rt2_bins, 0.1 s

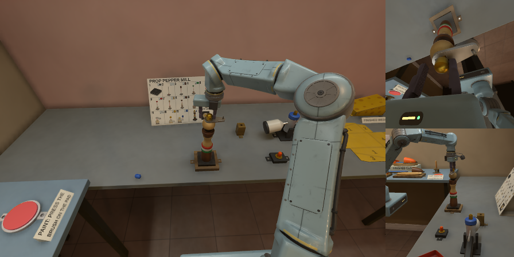R 598 71 302, 0 -2 -100, -19 -98 2, 44. Camera 24 180 739, 75 -3 -66, -5 -100 0

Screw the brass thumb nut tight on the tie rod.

0 128 129 128 128 128 119 241
